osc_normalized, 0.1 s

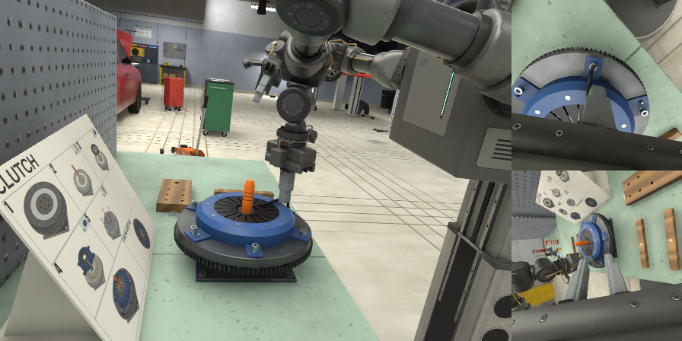R 501 -275 320, 23 78 -58, 17 -62 -76, 24. L 415 48 129, -2 0 -100, -64 77 2, 0. Base. Camera 500 788 406, -2 -96 -29, -99 -2 12

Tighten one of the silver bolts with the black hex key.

[0.000, 0.000, 0.000, 0.000, 0.000, 0.000, 0.57, -0.064, 0.045, 0.018, 0.005, 0.004, 0.006, 0.69, 0.000, 0.000, 0.000]
